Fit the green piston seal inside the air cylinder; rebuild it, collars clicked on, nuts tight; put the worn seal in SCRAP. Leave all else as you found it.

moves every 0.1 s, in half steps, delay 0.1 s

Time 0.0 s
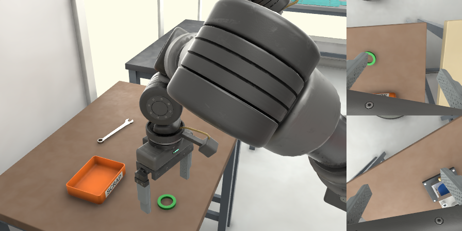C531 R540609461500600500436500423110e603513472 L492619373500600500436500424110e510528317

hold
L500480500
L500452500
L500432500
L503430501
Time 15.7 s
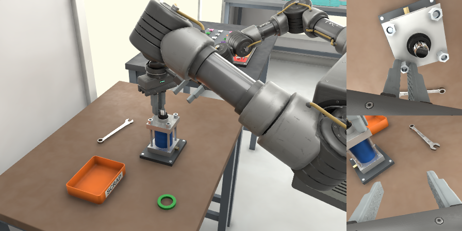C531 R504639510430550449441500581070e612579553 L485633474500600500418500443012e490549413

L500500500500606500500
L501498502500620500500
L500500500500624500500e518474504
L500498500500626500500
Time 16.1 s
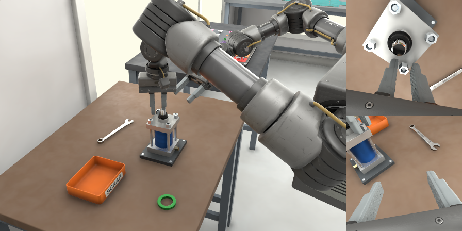C531 R504639510430550449441500581070e612579553 L485633474500600500400500508021e493545413

L499500498500626500500e511486502
L500500500500626500500e500500500
L500500500500626500500e498502501
L500500500500626500500e500498500
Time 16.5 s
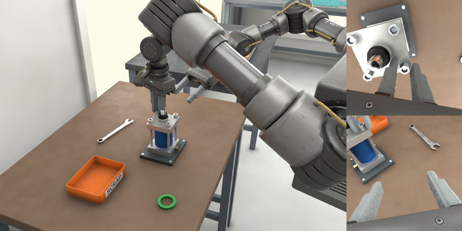C531 R504639510430550449441500581070e612579553 L485633474500600500444500583021e495542414

R500500500 L500500500500626500500e500500500
L500500500500626500500e500502500
L500500500500626500500e502500499
L500500500500626500500e502498499
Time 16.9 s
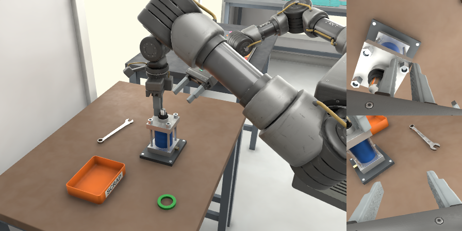C531 R504639510430550449441500581070e612579553 L485633474500600500529500596021e495542414

L500498500500626500500e497502499
L500498500500626500500
L500500500500628500500e500500500
L502500499500624500500e497502499
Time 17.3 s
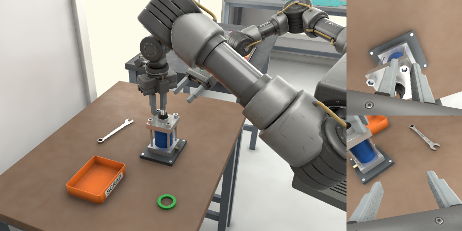C531 R504639510430550449441500581070e612579553 L485633474500600500593500538021e495541414

L500500500500624500500e497504497
L499500498500626500500e502498499
L500500500500626500500e500500500
L500500500500624500500e498500501
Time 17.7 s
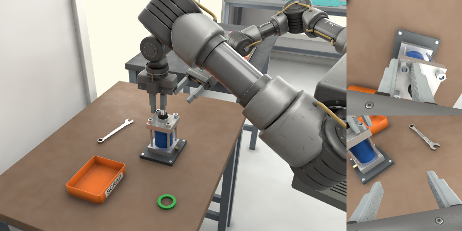C531 R504639510430550449441500581070e612579553 L485633474500600500588500452021e495542414

L500500500500620500500
L500500500500606500500e509490501
L502498499500566500500
L502498499499526498500
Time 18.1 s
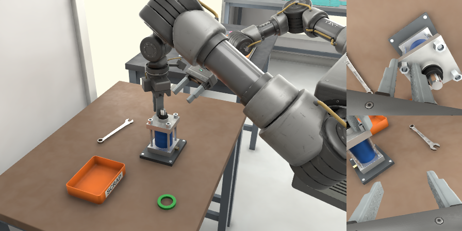C531 R504639510430550449441500581070e612579553 L485633474500600500524500403021e496540414

L500500500
L499502498500500500500
hold
L500498500
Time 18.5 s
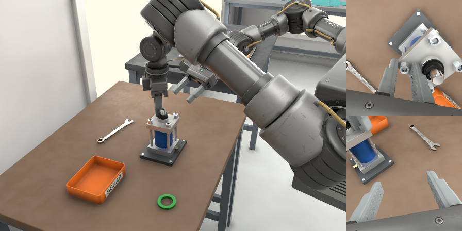C531 R504639510430550449441500581070e612579553 L485633474500600500512500401021e496540414

hold
L500500500500500500479
hold
hold
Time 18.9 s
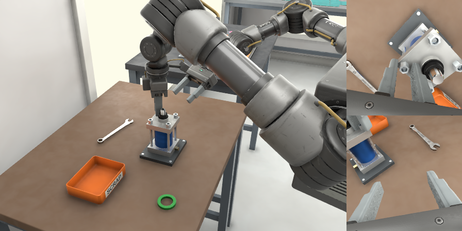C531 R504639510430550449441500581070e612579553 L485633474500600500513500401021e496540414

hold
hold
hold
L500498500500464500500
L501498502500426500500
